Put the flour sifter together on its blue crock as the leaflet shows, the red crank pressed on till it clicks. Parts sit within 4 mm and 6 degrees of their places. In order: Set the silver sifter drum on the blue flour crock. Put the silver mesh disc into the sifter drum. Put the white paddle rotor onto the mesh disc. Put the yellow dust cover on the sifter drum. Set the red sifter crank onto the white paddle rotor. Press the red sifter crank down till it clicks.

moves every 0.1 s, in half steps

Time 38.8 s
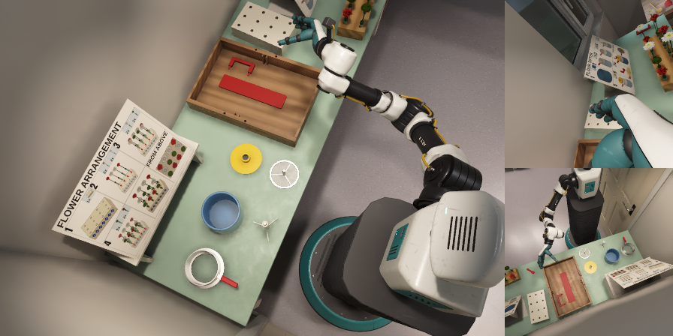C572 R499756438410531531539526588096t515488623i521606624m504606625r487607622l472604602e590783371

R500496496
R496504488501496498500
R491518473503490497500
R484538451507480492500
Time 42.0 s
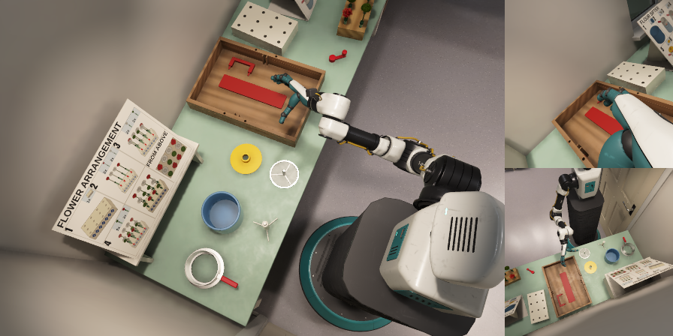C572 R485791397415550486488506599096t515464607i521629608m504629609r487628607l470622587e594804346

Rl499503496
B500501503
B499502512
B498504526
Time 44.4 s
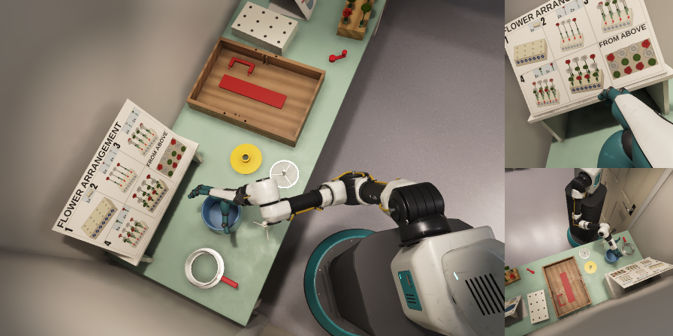C572 R429797300444553437427504568096t515464606i521630607m504630608r487631605l470624585e547805320

R470582427515466493500
R468584426517466494500
R468582426517466494500
R469582424517466494500
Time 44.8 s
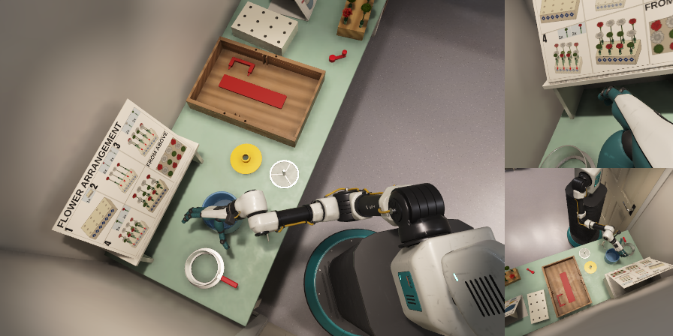C572 R423813286461562432414501551096t515464606i521630607m504630608r487631605l470624585e541807307

R471582425517466494500
R472578427515466493500
R477564438513472494500
R482548452510478497500
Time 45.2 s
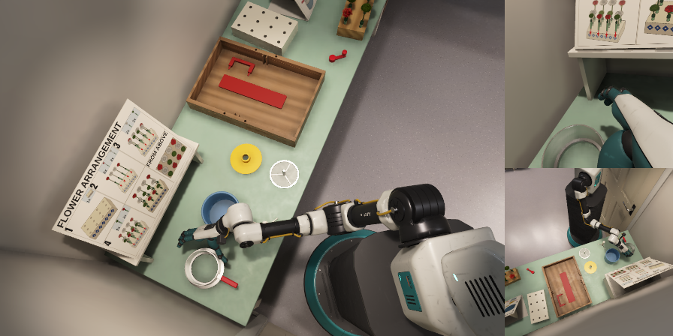C572 R418829273479570432405501531096t515464606i521630607m504630608r487631605l470624585e532805297

R493524474
R500508489
R503496497502500501500
R503496499
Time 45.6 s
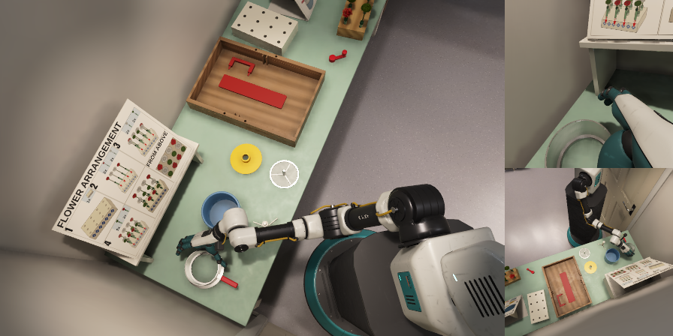C572 R417832270482572433404501526096t515464606i521630607m504630608r487631605l470624585e530804295

hold
R503504499
R503514497
R503530493
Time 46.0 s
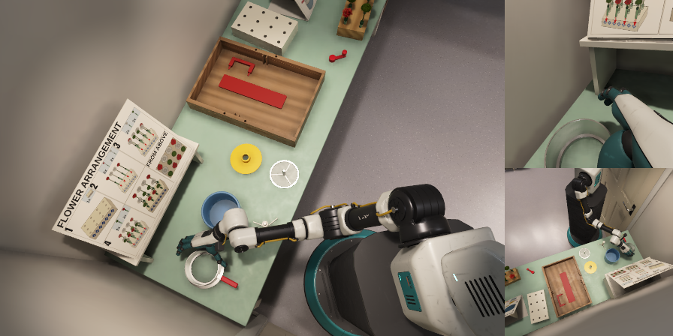C572 R417834270482572433403501526096t515464606i521630607m504630608r487631605l470624585e530804295

R502544488498500499500
R501550485
R499546485
R499534485
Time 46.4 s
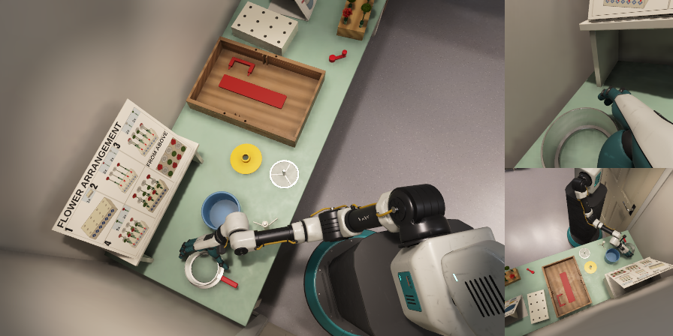C572 R417843267483572433403501526096t515464606i521630607m504630608r487631605l470624585e530804293

R500522489
R500510494
hold
hold
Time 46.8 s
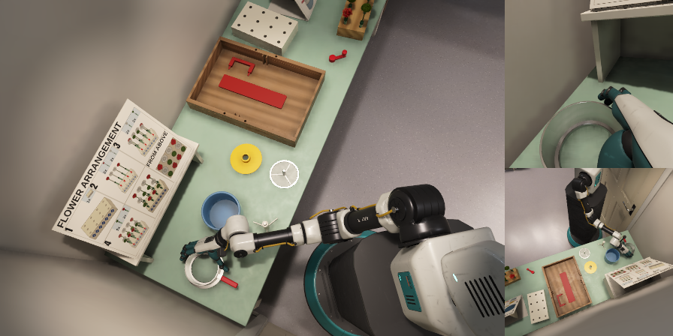C572 R417846266483572433403501526096t515464606i521630607m504630608r487631605l470624585e529804291

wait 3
R503496499
hold
hold
Rt500505505i500495505m500495505r500494505l502495506
R503496499
Ri500495504m500495504l502495506
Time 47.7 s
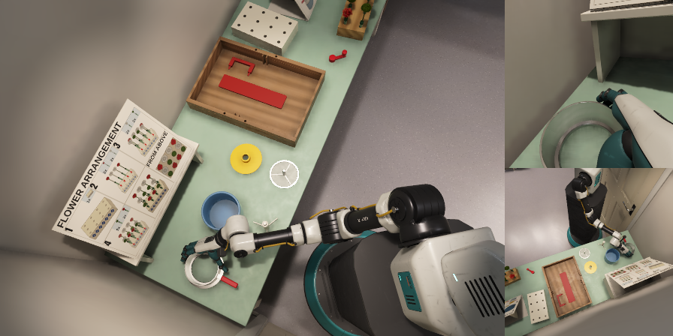C572 R417846266483572433403501526096t515467610i521626611m504626613r487626609l471619591e529804291

Rt500503503i500494505m500494505r500495504l501495505
Rt500503502i500494504m500494504r500495504l500495504
Rt500503502i500495504m500495504r500495504l500495504
Rt500504502i500494504m500494504r500495504l500495504
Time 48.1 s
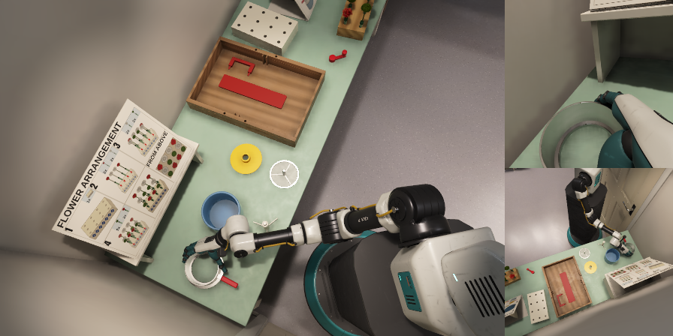C572 R417846266483572433404501526096t516471613i521620615m504620617r487620614l472613596e529804291

Ri501500500m500495503r500495504l500496503
Rt499504502i500501499m500495503r500494504l500494504
Rt499498499m500495503r500494504l500495504
Rm500495503r500494503l500495504
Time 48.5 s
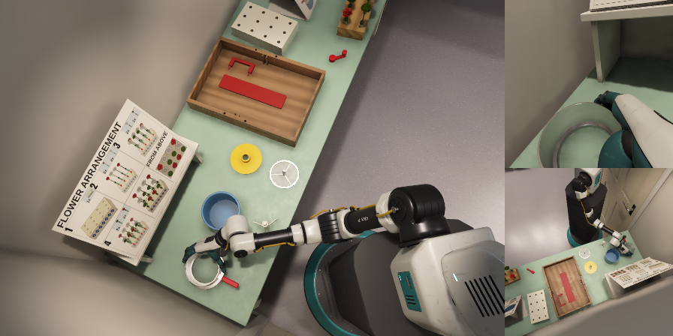C572 R417846266483572433404501526096t515473614i521621615m504614621r488613619l472607600e529804291

Rt500508504i500495503m500498500r500499500l500503498
Rt501520508i500490505m500496500
Rt501527509i499486505m500494500
Rt500515505i499492503m500493501
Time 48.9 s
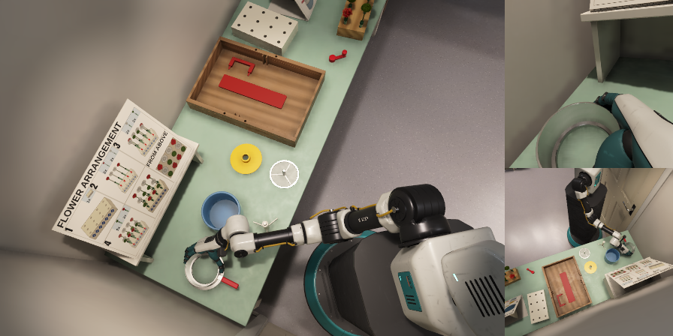C572 R417846266483572433403501526096t516484619i521615618m504613621r487613618l472607600e529804292

Rt500512503i499489504m500489502r500498502l499500500
Rt499513504m500489503
Rt499516504i500488504m500489503r500497502
Rt499518504i500488505m501489503r500497501
R503494499t499520505i500487505m501488503l500501500
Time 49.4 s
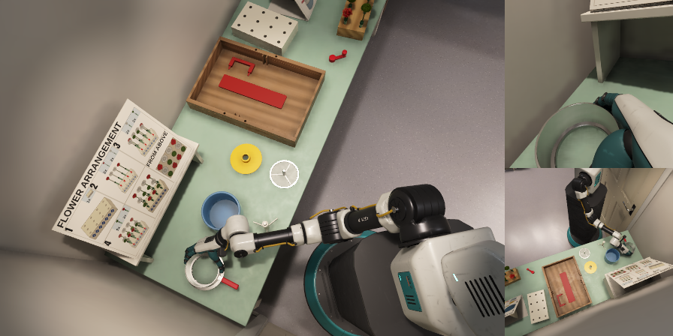C572 R417846266483572433403501526096t515483620i521613618m504611622r488610620l472605601e529804291

R503478499i499486505
R503456499
R502424501
R506402507500502500500
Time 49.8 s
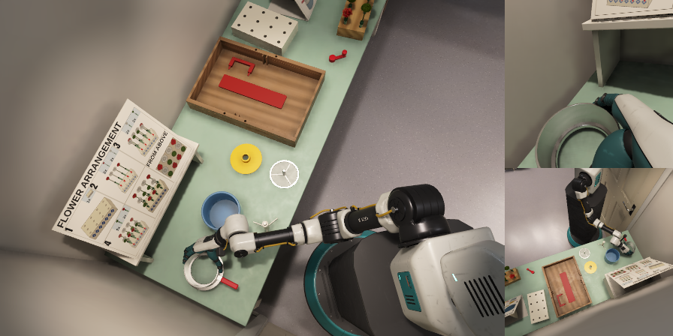C572 R417840266483572433404501526096t514483620i521613619m504612622r488609620l472606601e530804292

R509390516500506500500
R514390525500512500500t500518504m500486503
R521398540500518500500
R528406556500524500500
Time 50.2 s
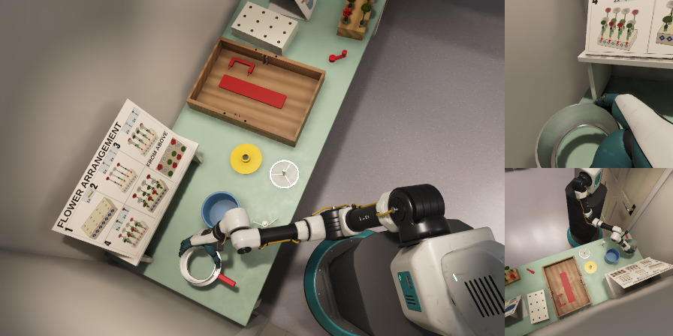C572 R419820271478572434406501533096t514483620i521613619m504611623r488609620l472606601e532805294

R536424575500532500500
R542444586500538500500
R547470597500542500500t500517503i499485505m501486502
R549486598500542500500
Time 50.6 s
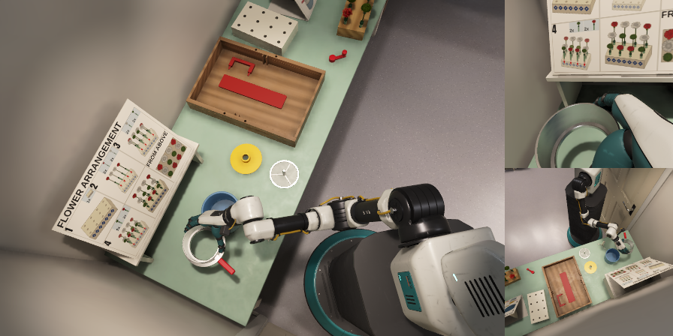C572 R425809287463572441416501554096t514484620i521613619m504611623r488609620l472606601e539807303

R548498599500542500500
R547500597500542500500
R542514593500540500500
R538528581500536500500t500515503m501485502
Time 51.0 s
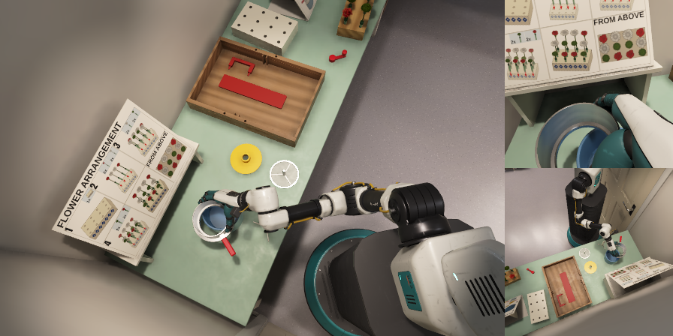C572 R433810306449572453434501575096t515484621i521614619m504612623r488609620l472606601e549808315

R525542552500524500500
R513544522
R502530501
hold
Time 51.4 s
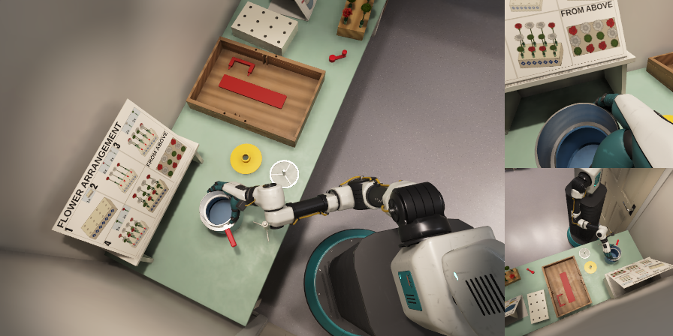C572 R436818314444572459442502582096t515484620i521614619m504611623r488609620l472606601e555808318

hold
hold
hold
R499496504502500501500
R497494507t499515503i500483505m501484502
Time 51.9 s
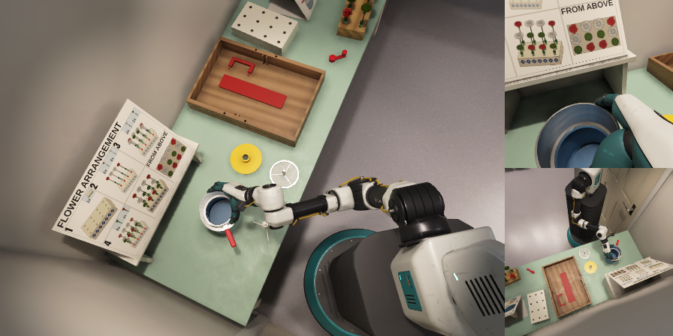C572 R436818314444572459442501581096t515484620i521614619m504611623r488609620l472606601e555808318

R497494507
R499496502502500501500
hold
hold
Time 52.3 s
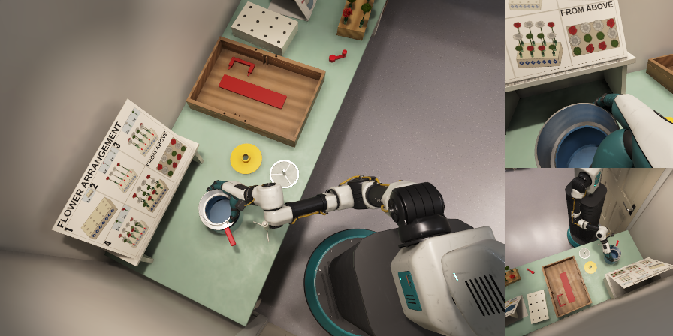C572 R436818315444572460442500581096t515484620i521613619m504611623r488609620l472606601e555808319

hold
R501500498
R503504499
R503510499
R503516499
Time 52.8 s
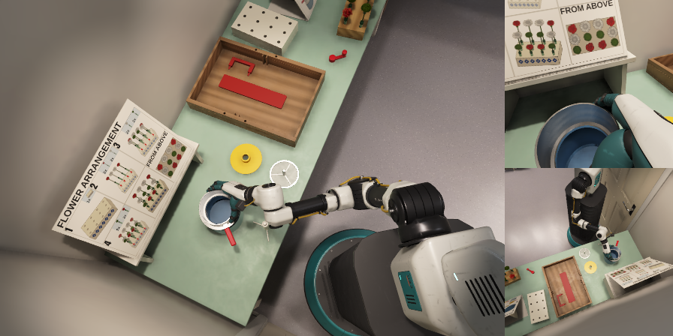C572 R436820315444572460442500581096t515484620i521613619m504611623r488609620l472606601e555808319

R501518498i499483505m500483503
R501518496
R503516497
R503510497
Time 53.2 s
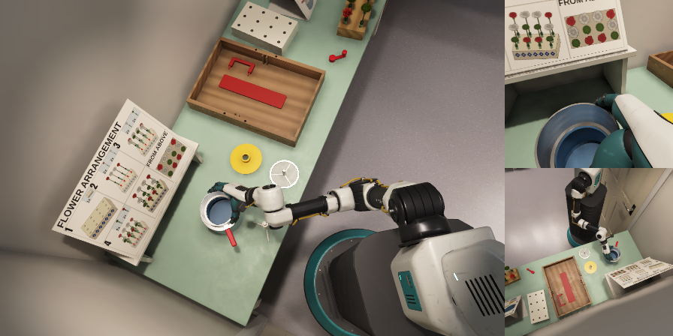C572 R436824315444572460442500581096t515484620i521613619m504611623r488609620l472606601e556808317

R501504498
R501500498
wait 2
Rt499508502i500491503m501492502
Rt499500500i500500501m500500501
Rt500498499i500502499m500502499r500502499l500502498
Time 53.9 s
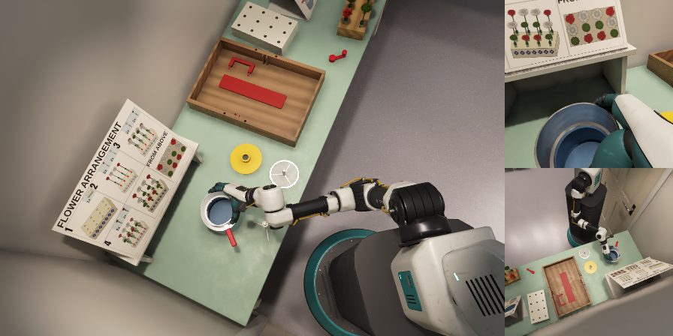C572 R436824315444572460442500581096t516483620i521616619m504613624r488609620l472606601e556809317

Rt498496497i500503497m500504497r500505497l500504497
Rt500492495i500510491m500510491r500511492l500511491
Rt501482487i500515487m500518484r500520485l498514488
Rt499485488i500512491m500515487
